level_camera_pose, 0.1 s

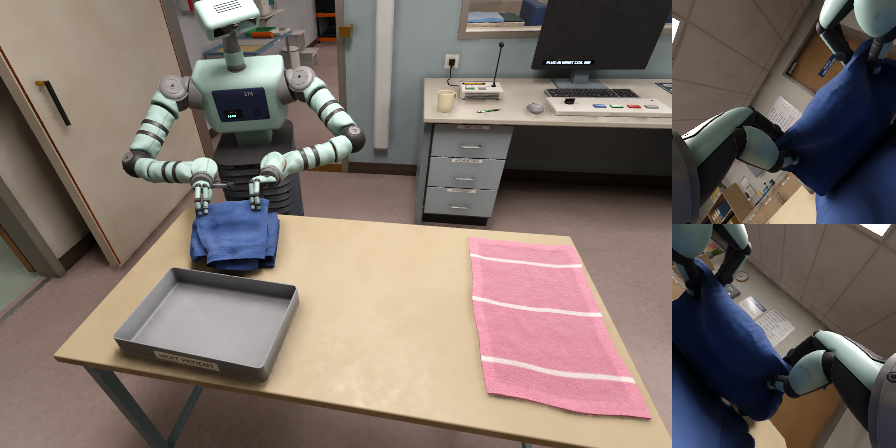R -380 540 793, 12 54 -83, 18 -84 -52, 3, tips 15 25 105, 18 41 105, 3 41 106. L -241 539 803, -1 54 -84, 13 84 53, 3, tips 13 -27 105, 19 -42 106, 3 -42 106. Base. Camera 653, -3 60 80, 100 5 0
R405635448512554417518416448003t500500500i500500500m500500500 L440635451499554416513584553003t500500500i500500500m500500500 B500500500

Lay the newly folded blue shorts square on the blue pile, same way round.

R405635449512554417518416448000t505545473i495471480m502483489 L440635451499554416513584553000t507454471i494531479m501515490
